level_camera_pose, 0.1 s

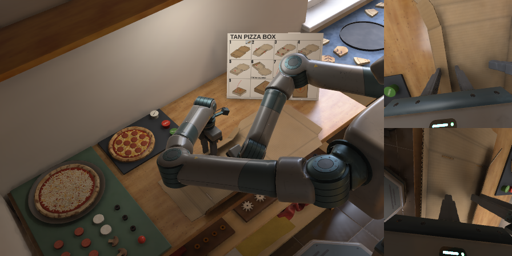R 47 1250 968, -25 90 35, -52 -43 73, 0. L -36 1250 1083, 1 100 -1, 59 -2 -81, 45. Base. Camera 1279, -6 71 70, 100 9 0
R512813492475590535448457573000 L491813521501600499559498419045 B500500500

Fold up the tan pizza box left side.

R516804493478594527446465577021 L491815520502600497559497419045
